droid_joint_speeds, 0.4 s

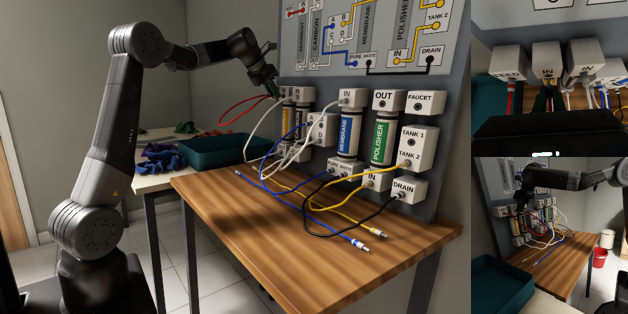R joints -25 32 47 -17 65 27, 722 175 1108, 63 0 -77, 0 -100 1, 12. Torso joints 273. Base. Camera 90 -628 1171, 47 83 -29, 87 -50 -1

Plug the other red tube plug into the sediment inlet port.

[0.02, 0.08, -0.12, 0.02, 0.04, -0.03, 1.00, 0.000, 0.000, 0.000, 0.000]
